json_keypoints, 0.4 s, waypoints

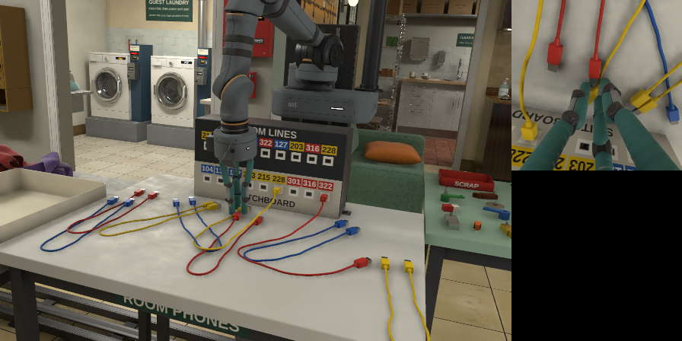R 453 -72 17, -13 3 -99, 81 -57 -13, 19. Base. Camera 1434 292 396, -92 -30 -26, -32 94 5
{"arm": {"points": [469.4, -75.2, 136.2, 437.4, -61.0, 19.8, 469.0, -83.1, 14.9]}, "base": [0.0, 0.0, 0.000]}

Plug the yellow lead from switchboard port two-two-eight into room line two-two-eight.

{"arm": {"points": [469.4, -75.2, 141.7, 441.0, -63.4, 24.8, 465.5, -80.6, 21.0]}, "base": [0.0, 0.1, 0.000]}
